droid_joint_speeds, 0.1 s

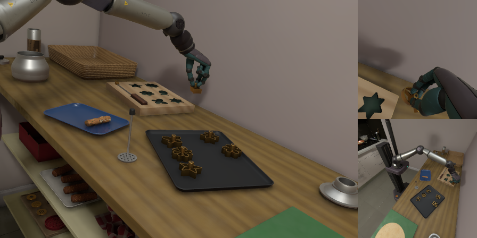R joints -22 67 -40 44 27 37 15, 832 70 122, 8 -2 -100, 96 -25 8, 5, tips 15 36 124, 24 56 125, 6 56 125, -10 42 56, -22 42 51. Torso joints 700. Base. Camera -30 -771 412, 65 68 -34, 75 -64 15

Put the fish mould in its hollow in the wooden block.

[0.01, 0.00, 0.00, 0.00, 0.00, 0.00, -0.01, 1.00, 0.000, 0.000, 0.000, 0.000, 0.000, 0.000, 0.000, 0.000, 0.000, 0.000, 0.000, 0.000, 0.000, 0.000, 0.000, 0.000, -0.001, 0.283, 0.00]
